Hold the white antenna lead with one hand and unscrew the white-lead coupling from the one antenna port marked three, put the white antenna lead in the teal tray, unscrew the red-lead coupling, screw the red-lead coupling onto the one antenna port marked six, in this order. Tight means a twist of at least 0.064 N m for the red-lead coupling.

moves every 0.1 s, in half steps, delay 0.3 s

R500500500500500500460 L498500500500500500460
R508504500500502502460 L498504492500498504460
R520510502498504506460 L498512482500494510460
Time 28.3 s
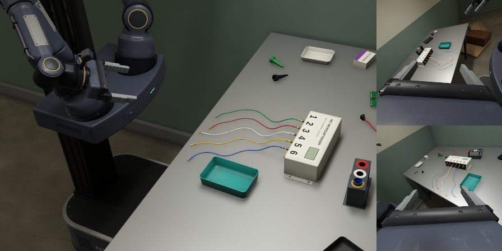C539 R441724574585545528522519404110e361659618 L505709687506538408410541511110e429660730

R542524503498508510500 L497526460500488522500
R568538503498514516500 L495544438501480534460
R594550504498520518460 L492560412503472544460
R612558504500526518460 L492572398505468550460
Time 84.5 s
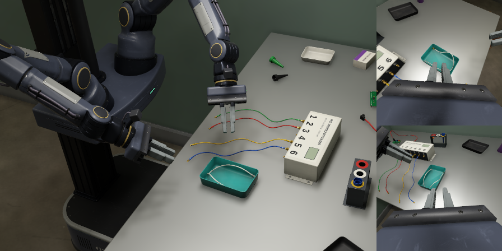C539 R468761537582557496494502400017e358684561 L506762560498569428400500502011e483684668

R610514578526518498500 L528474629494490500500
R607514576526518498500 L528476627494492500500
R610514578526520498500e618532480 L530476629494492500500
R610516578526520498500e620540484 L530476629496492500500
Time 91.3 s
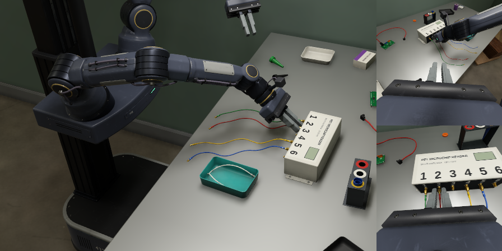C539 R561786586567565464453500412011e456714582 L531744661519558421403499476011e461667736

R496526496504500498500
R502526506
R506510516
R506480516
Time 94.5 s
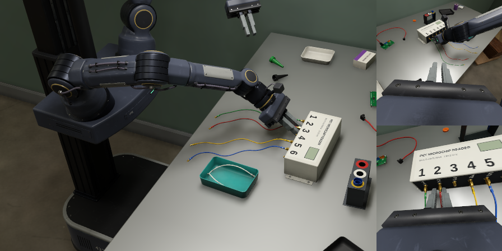C539 R561789587569565468453508412013e456716580 L531744660519558421403499476011e461667736

R496534494
R502532506
R508510516
R506480516
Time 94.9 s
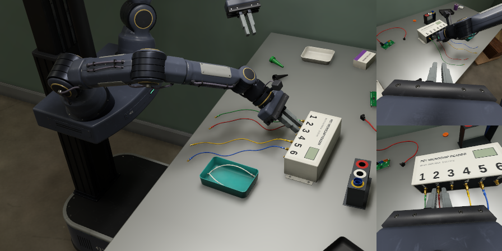C539 R561787586571564469454509412012e454713578 L531744661520557421403499476011e461667737

R500460506
R494460492
R490482484
R490516486
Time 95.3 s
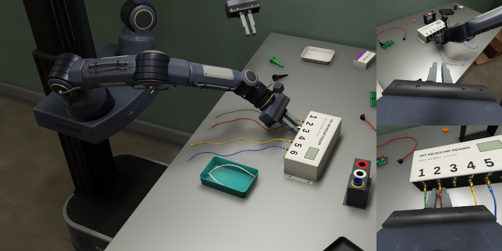C539 R561789587569565468453508412013e455716580 L531744660519558421403499476011e461667736

R496534496
R502532508
R508512516
R506478516
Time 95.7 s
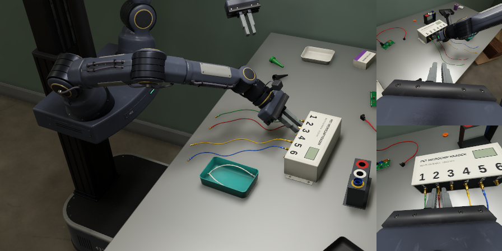C539 R561787586571564469454509412012e454713578 L531744661520557421403499476011e461667737

R500460506
R494460492
R490482484
R490516486
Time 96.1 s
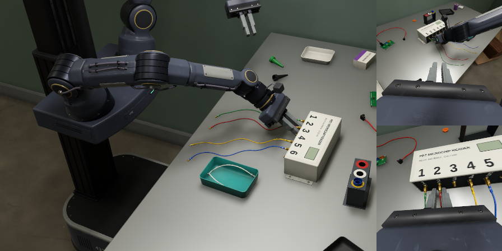C539 R561789587569565468452508412013e456716580 L531744660519558421403499476011e461667736

R496534494
R502532506
R508510516
R506478516
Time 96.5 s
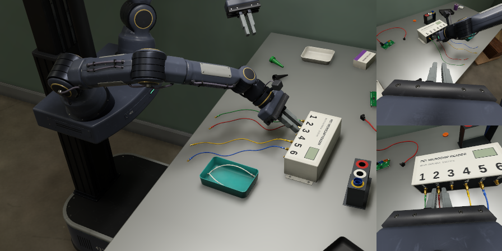C539 R561787586571564470454509412012e454713579 L531744661520557421403499476011e461667737

R500460506
R494460494
R488482484
R490516486
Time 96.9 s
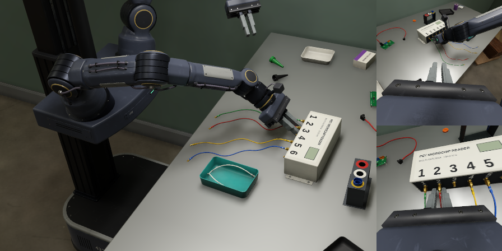C539 R562789587569565468453508412013e456716580 L531744660519558421403499476011e461667736

R496534494
R502532506
R508508516
R506478516
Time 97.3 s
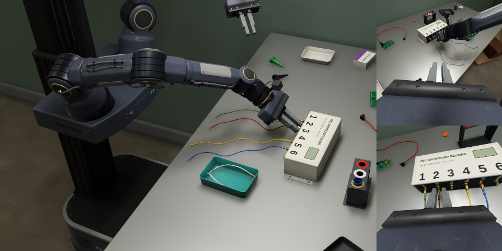C539 R561787586571564469454509412012e454713578 L531744661520557421403499476011e461667737

R500458506
R494462494
R488484484
R490518486
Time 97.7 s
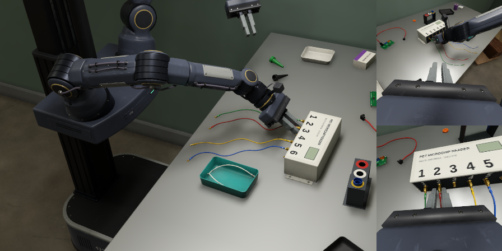C539 R562788587569564468452508412013e455716580 L531744660519558421403499476011e461667736

R496534494
R500532500
R502516504
R500502504
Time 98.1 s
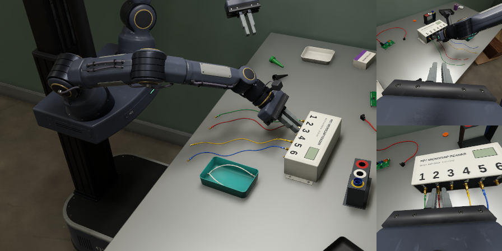C539 R561787586571564469454509412012e454713578 L531744661520557421403499476011e461667737

hold
R498498502
hold
R498496500502500498503
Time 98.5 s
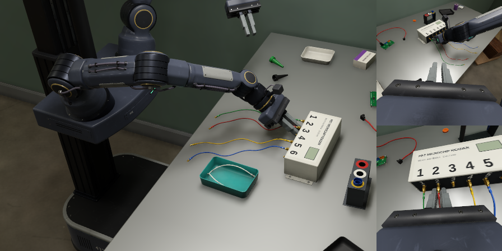C539 R561790586570564469453508412011e455716579 L531744660519558421403499476011e461667736

R496482500514500492500
R494470498528500485500
R496474498536500481500
R498490500538500481500
R498498502538498481500
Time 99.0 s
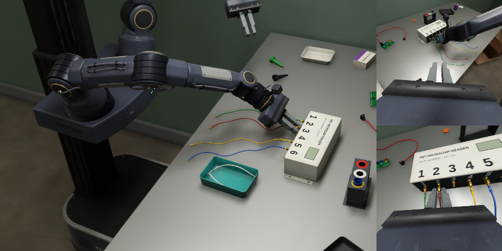C539 R561788587572563473454515413011e454716578 L531744661519557421403499476011e461667736

R498498500534498483500
R498498500522500488500
hold
hold
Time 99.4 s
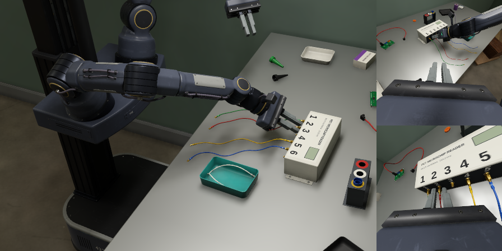C539 R561786587580558489458543420014e449717569 L531744661519558421403499476011e461667736

R498498500500500500486
hold
hold
hold
hold
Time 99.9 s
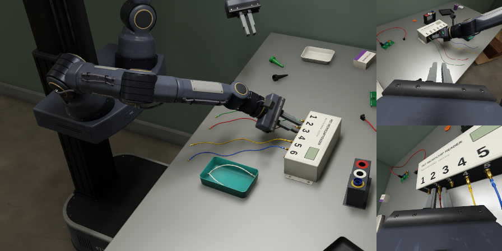C539 R561786587583556492459550423014e447720565 L531744661519558421403499476011e461667736

hold
hold
hold
R496498502486500506500
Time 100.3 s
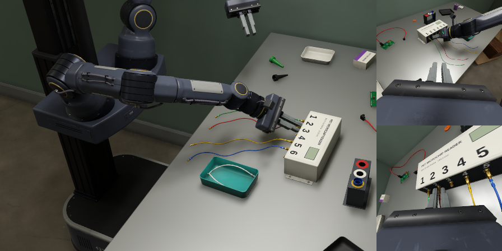C539 R561786587583556492459550423007e447720565 L531744661519558421403499476011e461667736

R496498502470500515500
R496498500462500519500
R496498500462500521500
R496498500462498521500
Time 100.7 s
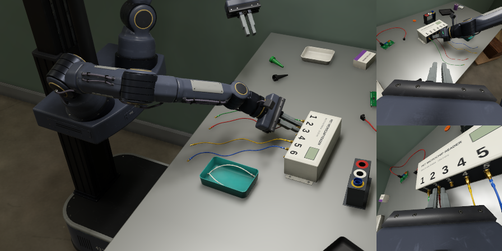C539 R561786587582557491459547422007e447719566 L531744660519558421403499476011e461667736

R496498500462498519500
R496498500464500517500
R496498500466500517500
R496498498476500512500
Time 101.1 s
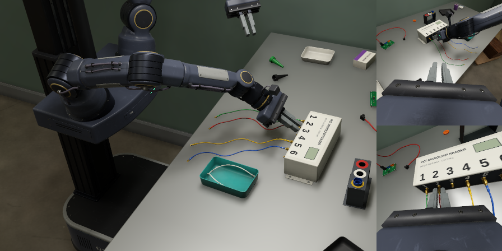C539 R561786587573563474454518413007e452713577 L531744661519558421403499476011e461667736

hold
hold
hold
hold
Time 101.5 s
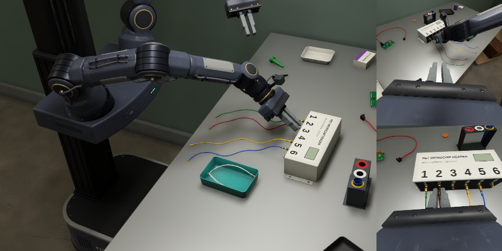C539 R560786587566564461454493411007e456712585 L531744661519558421403499476011e461667736

R494498502
R490496502
R484486500498500500500
R478476496494500502500
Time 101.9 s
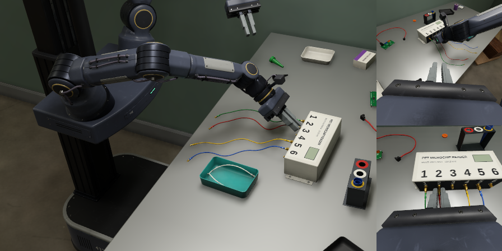C539 R560786587566564460454492412007e457713585 L531744661519558421403499476011e461667736

R470466485488500506500
R461464469484502510500
R457470449476502512500
R453480433470500515500
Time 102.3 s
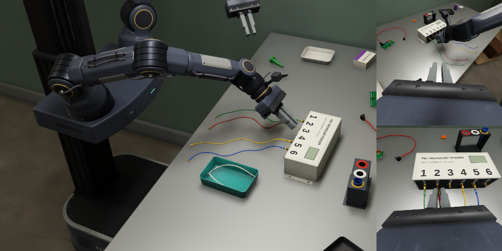C539 R557783587565564459454490412007e455710584 L531744661519557421403499476011e461667736

R455492423464500519500
R456498419464500519500
R463508425466500517500
R469518431472502515500
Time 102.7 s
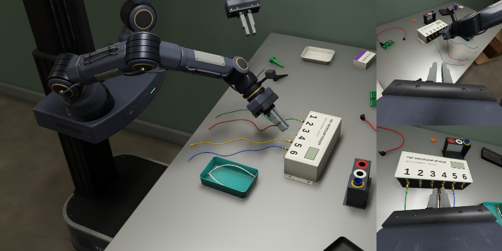C539 R549778576559561447456470415007e451703583 L531744661519557421403499476011e461667736

R483528448480502510500
R495530460486500506500
R504524474492500504500
R506518482496500502500
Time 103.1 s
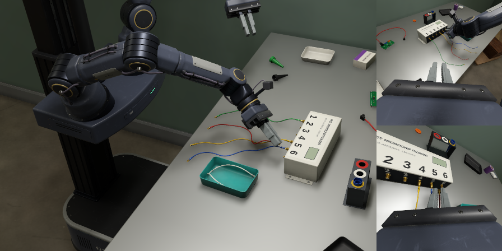C539 R542781561552555434461447425007e450702581 L531744661519558421403499476011e461667736

R504508492498500500500
R502502494
R502498498
hold
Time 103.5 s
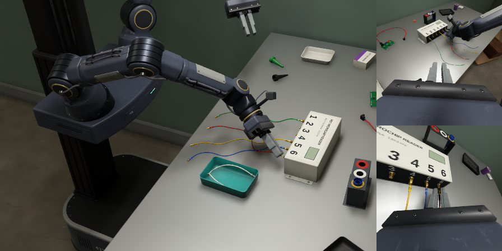C539 R543786556550553432462442428007e452707581 L531744661519558421403499476011e461667736

hold
hold
hold
R498498498
R500500496
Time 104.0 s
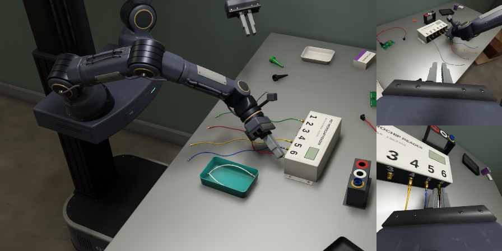C539 R543786556550553431462442428007e453708581 L531744661519558421403499476011e461667736

R502500496
R502500498
R502498498
R502498498
R502498498
hold
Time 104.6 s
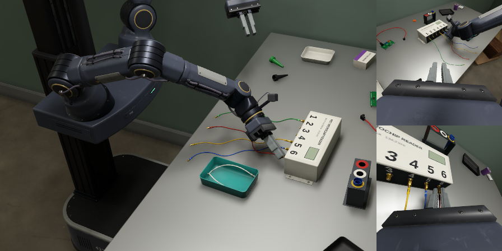C539 R544786555550553431462442428007e453708581 L531744661519558421403499476011e461667736

hold
R500498498512500492500
R500498498526500486500
R500498498534498483500
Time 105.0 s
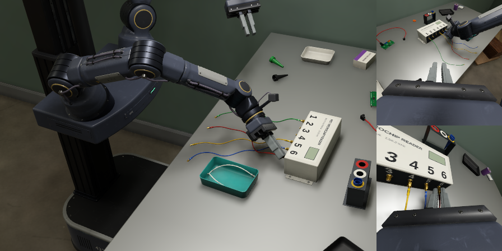C539 R544786555550553431462442428007e453709581 L531744661519558421403499476011e461667736

R500498498534500481500
R500498498532500481500
R500498500532500483500
R500498500532500483500
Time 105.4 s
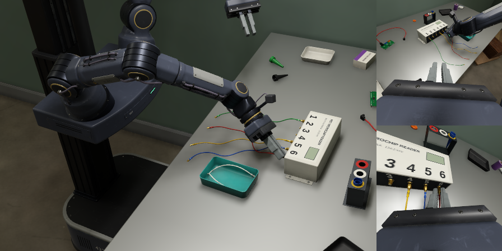C539 R544786555555559442458459419007e450707577 L531744661519557421403499476011e461667736

R500498500534502481500
R500498500534500481500
R500498500534500481500
R500498500534500483500
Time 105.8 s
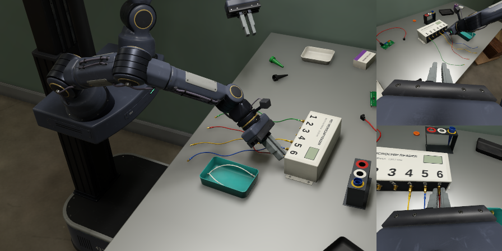C539 R544786555562563453455480413007e444706570 L531744661519558421403499476011e461667736

R500498500532500483500
R500498498520500490500
hold
hold
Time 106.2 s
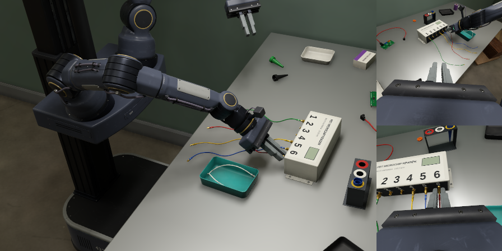C539 R544786556571564470454510412007e438707562 L531744660519558421403499476011e461667736

hold
R498498500
R496498502
hold
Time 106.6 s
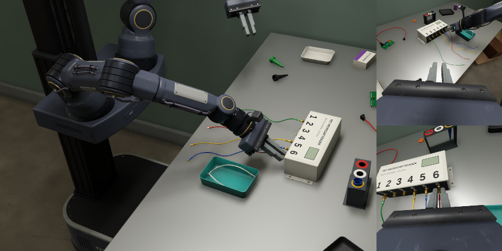C539 R544786556573564474454517413007e436708560 L531744661519558421403499476011e461667736

hold
R494498502
R492498502
hold
hold
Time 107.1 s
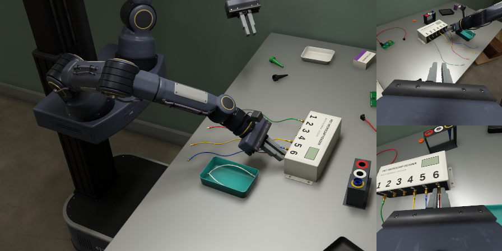C539 R544786556573563474454517413007e436708560 L531744660519558421403499476011e461667736

R496498502
R498498500500500500510
R498498500500500500507
hold
hold
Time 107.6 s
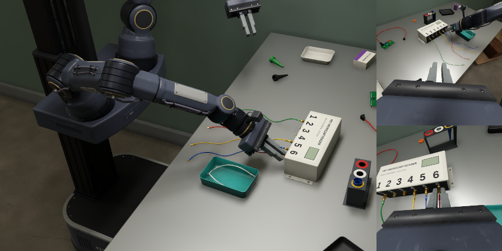C539 R544786556573563474454517413007e435708559 L531744661519558421403499476011e460667736

R498500500498500502500
R500500498480500510500
R500500498462500519500
R500498502452500523500
